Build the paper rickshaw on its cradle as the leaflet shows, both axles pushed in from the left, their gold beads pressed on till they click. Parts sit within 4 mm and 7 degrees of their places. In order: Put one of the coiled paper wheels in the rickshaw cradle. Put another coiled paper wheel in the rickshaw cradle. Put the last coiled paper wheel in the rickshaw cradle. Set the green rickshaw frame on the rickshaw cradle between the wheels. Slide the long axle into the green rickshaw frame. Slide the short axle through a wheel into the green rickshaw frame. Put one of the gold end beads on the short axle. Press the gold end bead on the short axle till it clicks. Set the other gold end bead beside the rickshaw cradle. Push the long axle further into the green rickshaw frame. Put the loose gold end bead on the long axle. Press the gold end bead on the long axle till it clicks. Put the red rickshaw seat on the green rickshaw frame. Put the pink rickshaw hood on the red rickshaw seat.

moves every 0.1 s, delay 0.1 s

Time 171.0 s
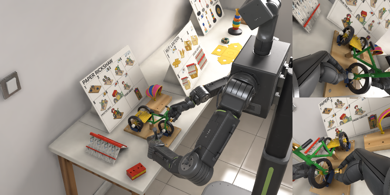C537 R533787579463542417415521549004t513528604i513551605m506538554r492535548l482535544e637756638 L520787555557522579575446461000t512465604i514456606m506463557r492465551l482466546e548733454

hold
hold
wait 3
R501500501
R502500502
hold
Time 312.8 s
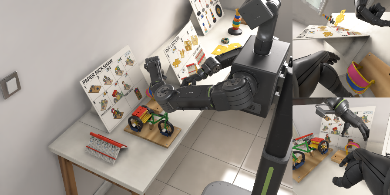C537 R556774619475574438407500538018t513518604i513561605m505537562r492534556l482533549e658727662 L516768638476596513451499413081t513516600i517405601m503404602r490404599l477407581e527723541

L501500499501500500500
hold
hold
hold
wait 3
L500511498
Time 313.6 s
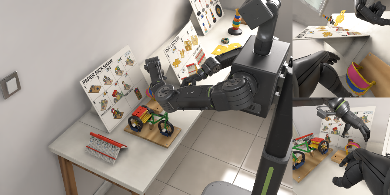C537 R556774619475574438407500538018t513518604i513561605m505537562r492534556l482533549e658727662 L516769639476596513451500413081t513516600i517405601m503404602r490404599l477407581e528723541

L500523499501500501500
L500531499
L500531499e509509505
L500526498
L501519498
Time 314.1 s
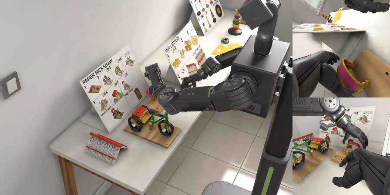C537 R556774619475574438407500538018t513518604i513561605m505537562r492534556l482533549e658727662 L515781639476596514451500413081t513516600i517405601m503404602r490404599l477407581e531727543

L501510498
hold
hold
hold
L501499499t500495503i500505503m500506503r500505503l500505504
Lt500490504i500510504m500511503r500510503l500509507
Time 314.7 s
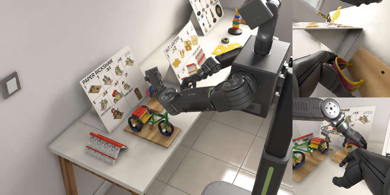C537 R556774619475574438407500537018t513518604i513561605m505537562r492534556l482533549e658727662 L515784639475596514451500413081t513516600i517406601m503405603r490405599l477407582e532728543

Lt500489504i500512504m500512503r500511503l500510506
L501499499t500490502i500511502m500511501r500510501l500509505
Li500507500m500511500r500511500l500506503
Lt500508497i500501500m500505500r500505500l500505502
Lt500504499i500501501m500499500r500504500l500502501
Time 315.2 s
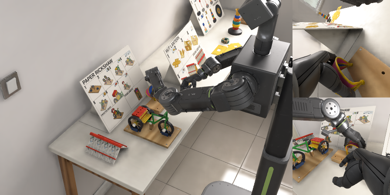C537 R556774619475574438407500538018t513518604i513561605m505537562r492534556l482533549e658727662 L516784639475596514451500413075t513507603i517420605m503420605r490421602l477421590e532728543

Lt500497501i500503501m500499500
Lt500490502i500507501m500501500
Lt500491502m500503500r500502500
Lt500488503i500511500m500509500r500503500l500503501
Lt500488503l500506501
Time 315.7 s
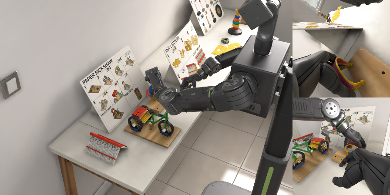C537 R555774619475574438407500538018t513518604i513561605m505537562r492534556l482533549e658727662 L516784639475596514451500413073t513506604i517422606m503420605r490422602l477422591e532728543

Lr500503500l500506501
Li500508500m500506500
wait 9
L500498499
L500497499
L500495499
L500492498
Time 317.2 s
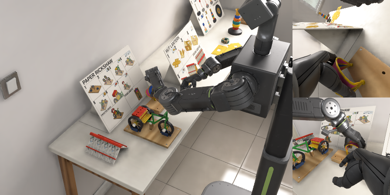C537 R555774619475574438407500538018t513518604i513561605m505537562r492534556l482533549e658727662 L515784639475596514451500413072t513507604i517423605m503421605r490423602l477429592e532728543

L500489498
L500487498
L501485499
L501485499
hold
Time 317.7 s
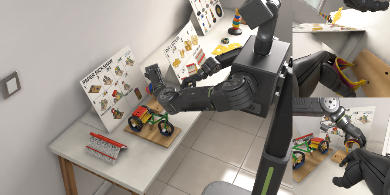C537 R555774619475574438407500537018t513518604i513561605m505537562r492534556l482533549e658727662 L515779639475596514451500413072t513507604i517423605m503421605r490423602l477429592e530727542

L500495499
L500498498t499488503r500503500
hold
hold
L498489491
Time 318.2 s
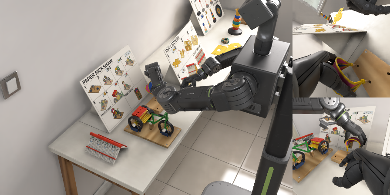C537 R555774619475574438407500538018t513518604i513561605m505537562r492534556l482533549e658727662 L515777639475596514451500413075t513509604i517422605m503421605r490423602l477429592e530726542

L494479483501499499500t499487503r500502500
L488471471501497499500
L482469461501496499500
L478468456501497500500
L475468454501498501500e479487457
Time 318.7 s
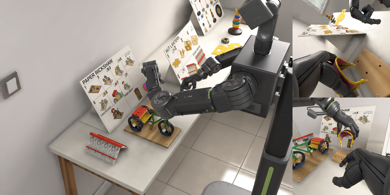C537 R555774619475574438407500537018t513518604i513561605m505537562r492534556l482533549e658727662 L509765626475596515454502411075t513509604i517422605m503421605r490423602l477429592e521724527

L474469454
L474471452500500502500
L475478450499501502500
L476485447499503503500
L479495447499504504500
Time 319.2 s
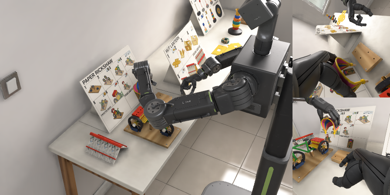C537 R556774619475574438407500537018t513518604i513561605m505537562r492534556l482533549e658727662 L499754607472595515454501411075t513509604i517422605m503421605r490423602l477429592e516719511

L484505449498505504500
L489510458498504503500
L493511469499504503500
L497508482
hold
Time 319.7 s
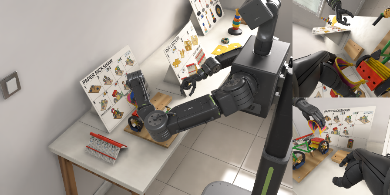C537 R555774619475574438407500537018t513518604i513561605m505537562r492534556l482533549e658727662 L493757588468593516449497414075t513509604i517422605m503421605r490423602l477429592e517719494

L501500498499500500500
hold
hold
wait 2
L500505499500499500500
L500510499500498500500
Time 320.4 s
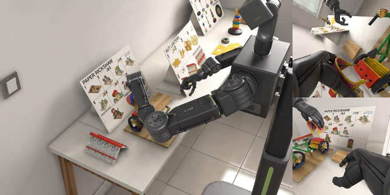C537 R555774619475574438407500537018t513518604i513561605m505537562r492534556l482533549e658727662 L493757587468593515448496415075t513509604i517422605m503421605r490423602l477429592e517719492

L500511499
L501507499
L501505499
L501504499
hold
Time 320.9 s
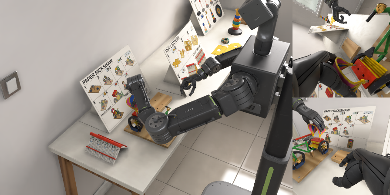C537 R555774619475574438407500538018t513518604i513561605m505537562r492534556l482533549e658727662 L493761587468593514450496414075t513509604i517422605m503421605r490423602l477429592e517721492

L500501499
hold
hold
Lt498488503i500510501r501503501
hold
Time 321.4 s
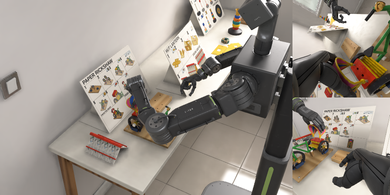C537 R555774619475574438407500538018t513518604i513561605m505537562r492534556l482533549e658727662 L492762587467593514450496414075t513509604i517422605m503421605r490423602l477429592e518721492

L501500499
L501503500500501499500m500506499r501501500
L501507500499501498500
L500509501498501497500
L501509501498501497500
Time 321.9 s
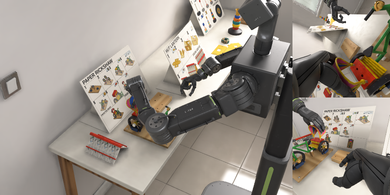C537 R555774619475574438407500538018t513518604i513561605m505537562r492534556l482533549e658727662 L493764587469594514449496414075t512509604i517423605m503421605r490423602l477429592e518722494

hold
L501502499
hold
Lt501487503m500506500r500501500
hold
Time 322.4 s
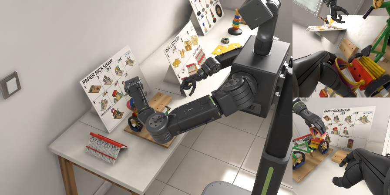C537 R555774619475574438407500537018t513518604i513561605m505537562r492534556l482533549e658727662 L493765588471595513448496414075t512509604i517423605m503421605r491423602l477429592e518722494

hold
Lt500491502i500507500m500505500
L500499499t500498501i500502500m500502500
Lt500501500i500499500m500499500r500499500
Lt499501499i500499500m500498500r500498500l500498500
